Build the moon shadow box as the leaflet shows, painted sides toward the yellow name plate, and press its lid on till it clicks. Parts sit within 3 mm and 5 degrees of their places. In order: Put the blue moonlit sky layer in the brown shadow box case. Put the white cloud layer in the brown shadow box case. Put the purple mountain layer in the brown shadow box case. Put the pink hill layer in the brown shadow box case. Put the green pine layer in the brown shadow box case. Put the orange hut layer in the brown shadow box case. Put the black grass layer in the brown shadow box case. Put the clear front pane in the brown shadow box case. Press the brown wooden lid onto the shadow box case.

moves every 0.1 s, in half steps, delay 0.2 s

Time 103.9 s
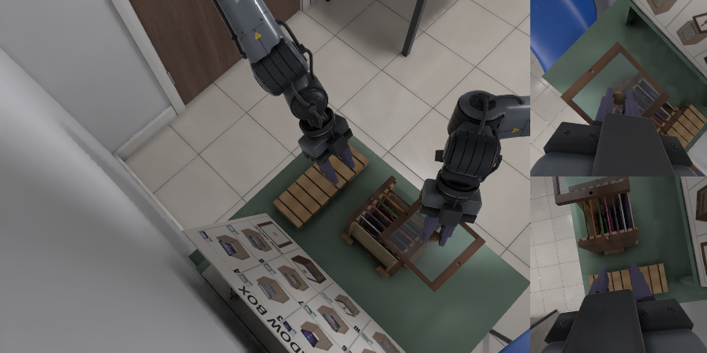C568 R513721338532588464426500433040e452628418 L554720301488589455403499524021e639671342

L478502518e451446386
L465502530501496499500e437452408
L451504544501496499500e432468435
L458512535499496499500e458494479
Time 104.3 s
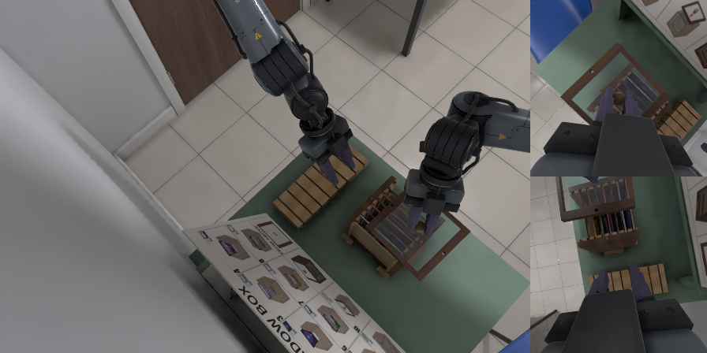C568 R513721338532588464426500433040e452628418 L548721307489589455403500523021e629662315

L477524522500498500500
L491522511
L498510504
hold
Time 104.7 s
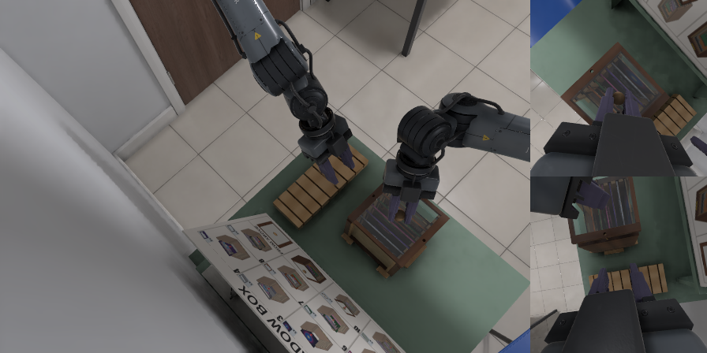C568 R513721338532588464426500433040e452628418 L541725313491589455402500521021e619660308

hold
L499502499
L497506497501500499500
L497508497
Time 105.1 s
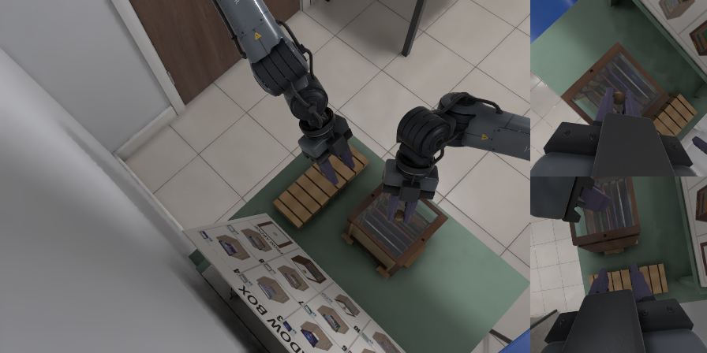C568 R513721338532588464426500433040e452628418 L541725313491589455402500521021e620661310

L500510500
R500500500 L501510499
L500508500
L500506500
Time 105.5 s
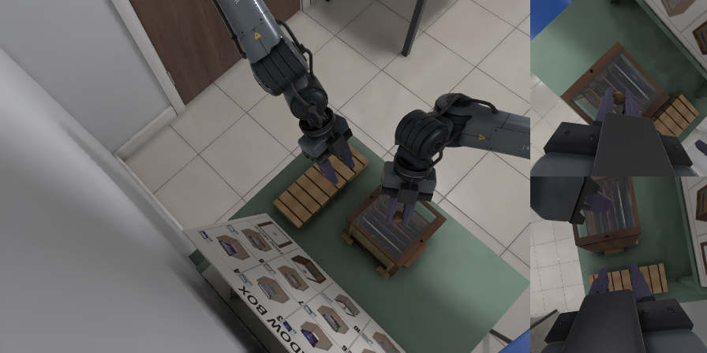C568 R513721338532588464426500433040e452628418 L540727313491589455402501521021e621663313

L500504500
hold
hold
L500510500
L500516500
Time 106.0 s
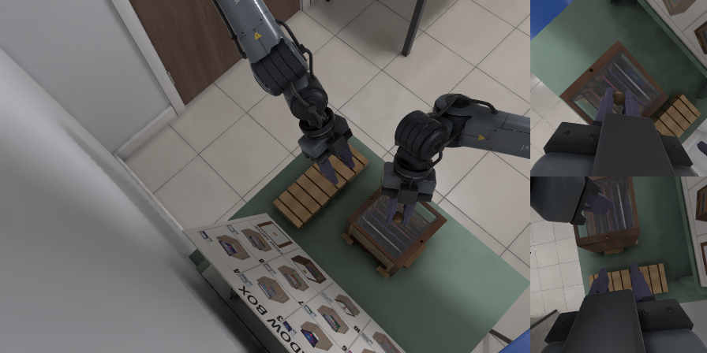C568 R513721338532588464426500433040e452628418 L540728313491589455402501521021e621664314

L500522500
L500524500
L500526500500500503500
hold
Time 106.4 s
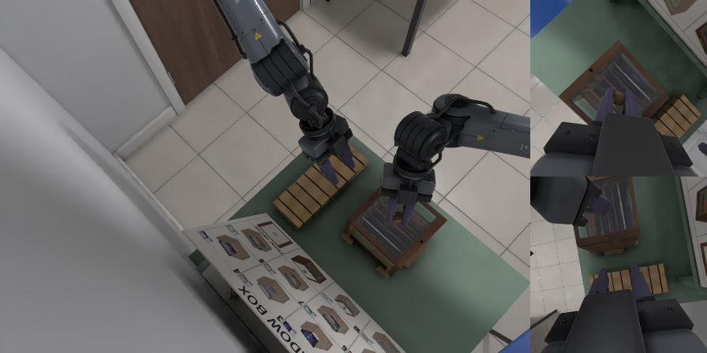C568 R513721338532588464426500433040e452627418 L540728313492589455402501520021e621664315

hold
hold
L499516501
L499510501
L499502501
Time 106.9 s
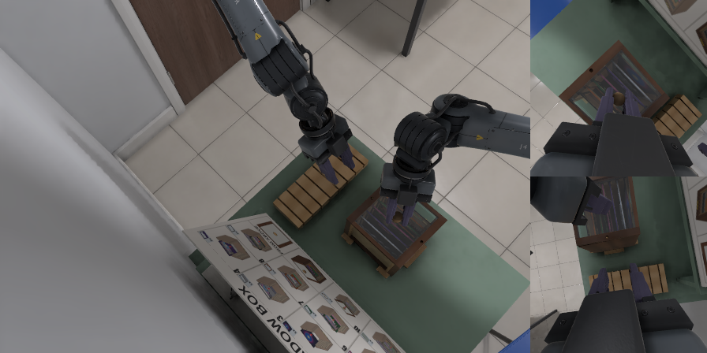C568 R513721338532588464426500433040e452628418 L540728313492589455402501520021e621664315

L499496501
L500494500
L500496500
hold
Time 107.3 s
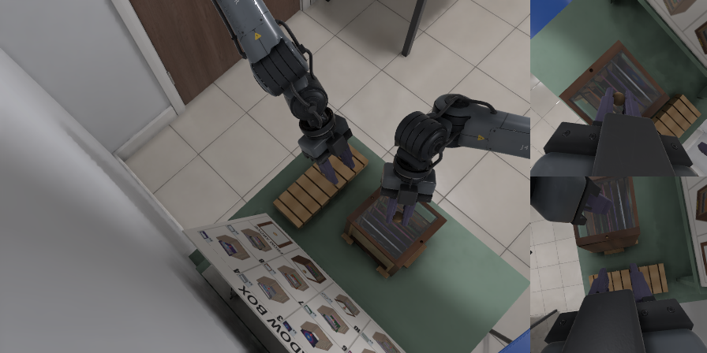C568 R513721338532588464426500433040e452628418 L540728313491589455402500521021e621664314

hold
L499494501503498500500
L500492500506498500500
L503494500507498502500
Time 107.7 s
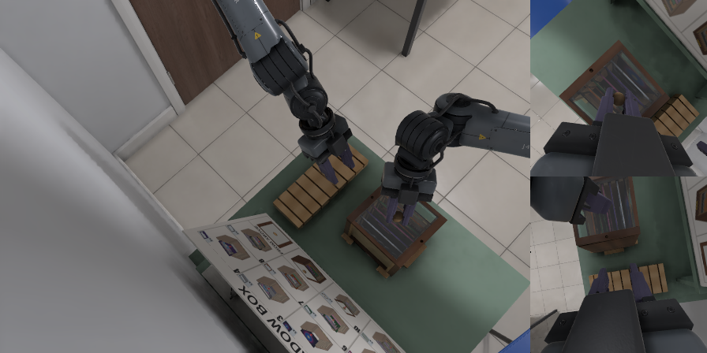C568 R513721338532588464426500433040e452628418 L540727313491589455402500520021e621664314

L504496501504498501500
L503498500501498501500
hold
hold
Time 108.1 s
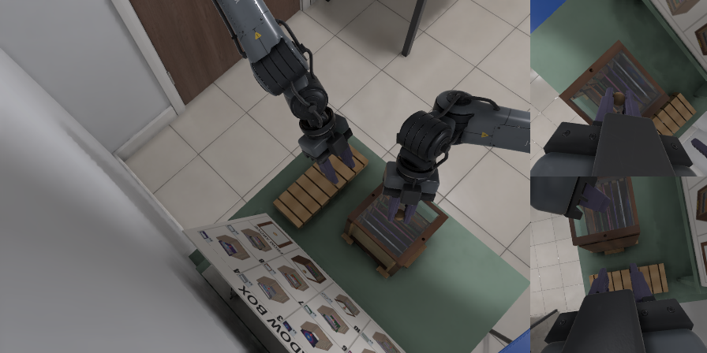C568 R513721338532588464426500433040e452628418 L541726314491591459402498519021e624666318

hold
hold
L499504499
L499508499
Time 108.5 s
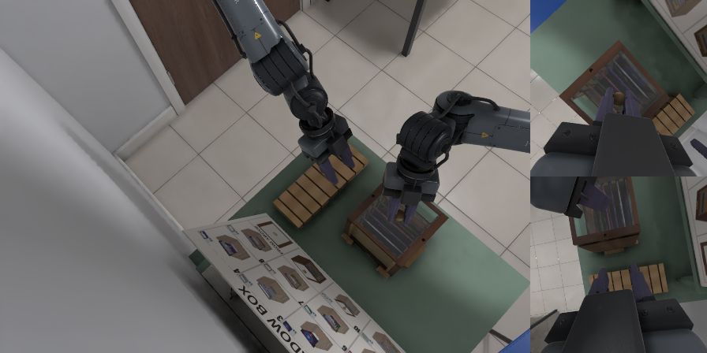C568 R513721338532588464426500433040e452628418 L541726313490591459402498518021e624666319

L501510501
L501510499
L501510499
L500508500
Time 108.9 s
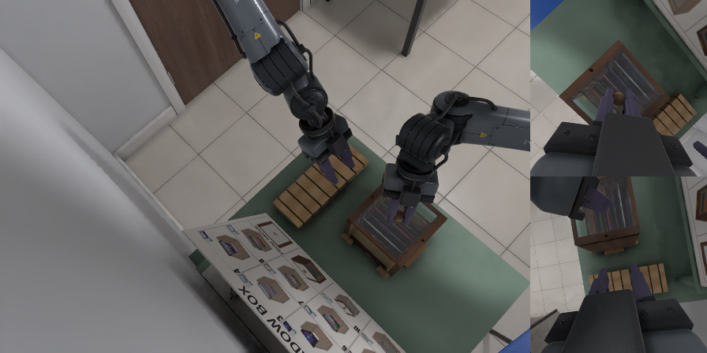C568 R513721338532588464426500433040e452628418 L541728313490591459402498518021e625667321

hold
L501502499
hold
L501502499
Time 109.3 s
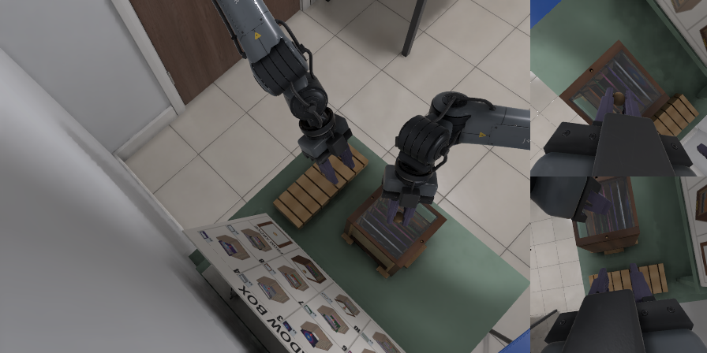C568 R513721338532588464426500433040e452628418 L541729313490591459402498518021e625669324

hold
L500508500
L500514500
L500520500
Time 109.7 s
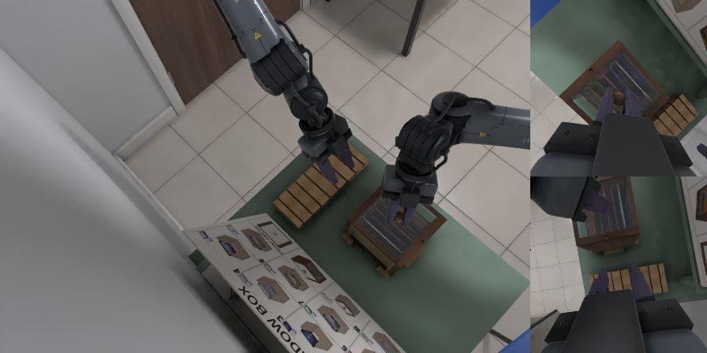C568 R513721338532588464426500433040e452628418 L541729313490591459402498518021e626669324

L501524499
L501526499
hold
hold
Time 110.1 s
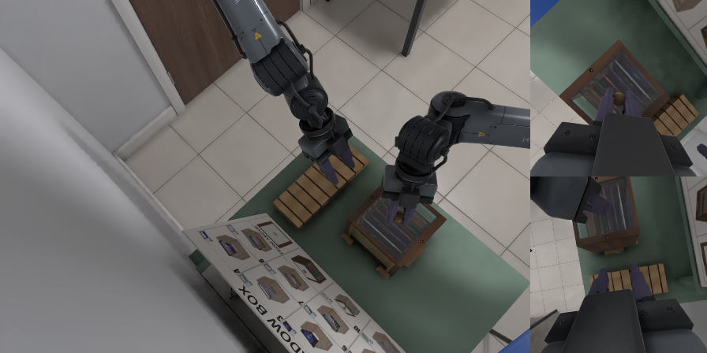C568 R513721338532588464426500433040e452628418 L541729313491591460402498518021e626669325

L500516497
L500510497
L499502499
L500494497
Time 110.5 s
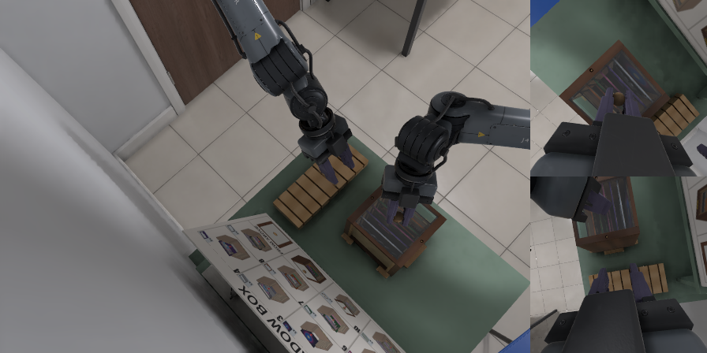C568 R513721338532588464426500433040e452628418 L541729313491591460402498518021e625669325

hold
hold
hold
L499496499
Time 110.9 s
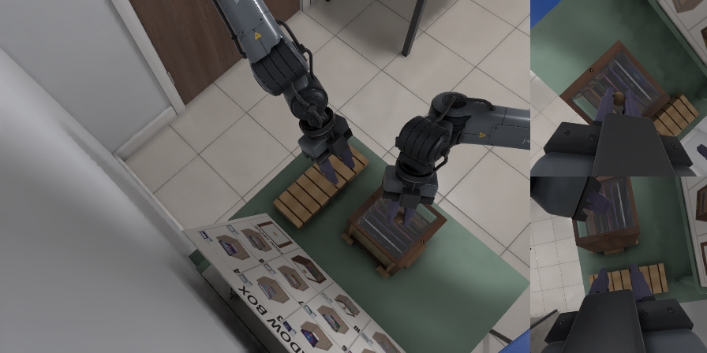C568 R513721338532588464426500433040e452628418 L541729313491591460402498518021e626669324

hold
hold
L499500499
L499502499499500501515
L500502500
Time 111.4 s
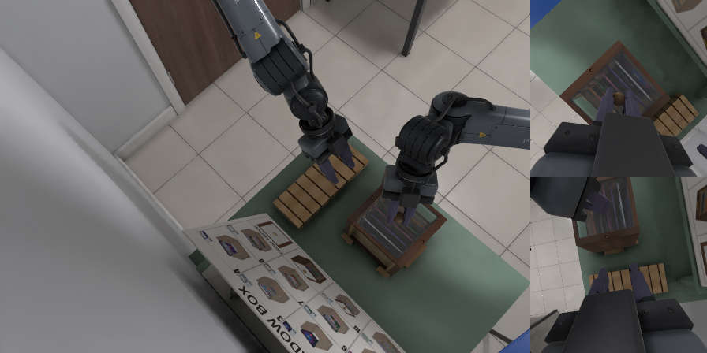C568 R513721338532588464426500433040e452628418 L541729313491591459402498518021e626669324

hold
hold
L501502499500500500500
hold
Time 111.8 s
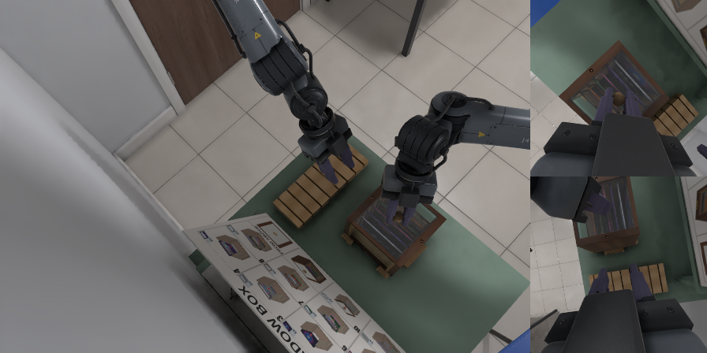C568 R513721338532588464426500433040e452628418 L541729313490591459402498518030e625669324

L500498503500500500504
L501486507
L501468513500500500509e484464432
L501444518e475440405
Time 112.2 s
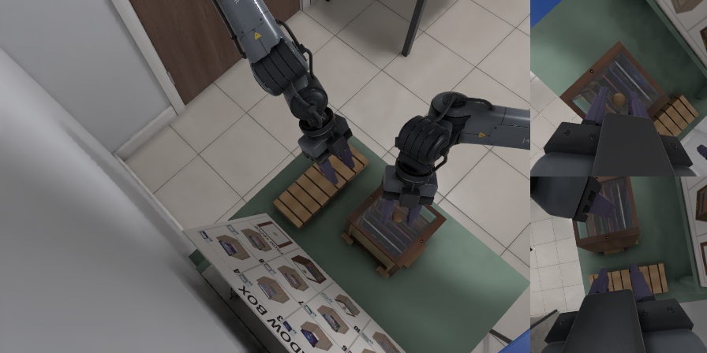C568 R513721338532588464426500433040e452628418 L541729313491591459402498518040e625668323

L507426524500500500508
L508420528
L509424530501500499503
L508442523
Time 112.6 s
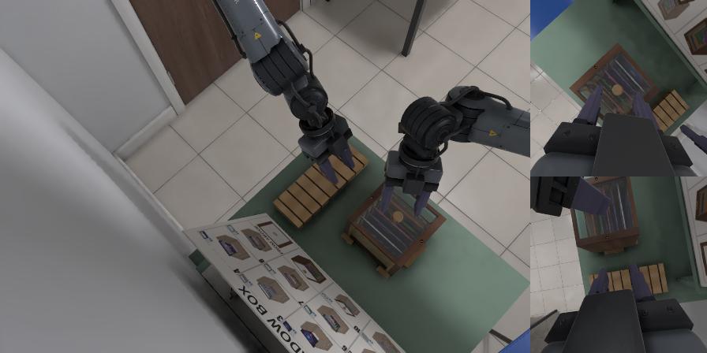C568 R513721338532588464426500433040e452628418 L541717317490590458402497518057e620656305

L504462516
L503480509
hold
hold
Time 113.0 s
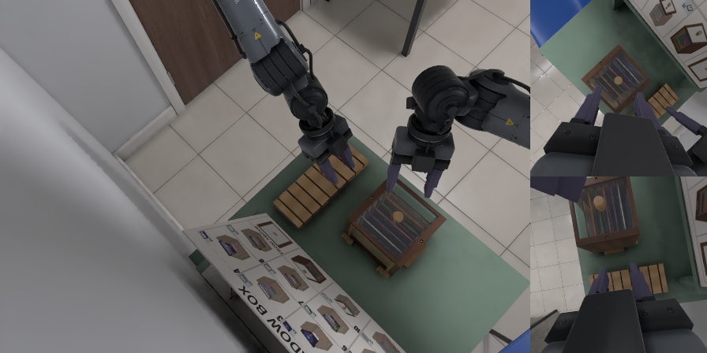C568 R513721338532588464426500433040e452628418 L543704322490591459402498518060e617648296

hold
hold
hold
hold
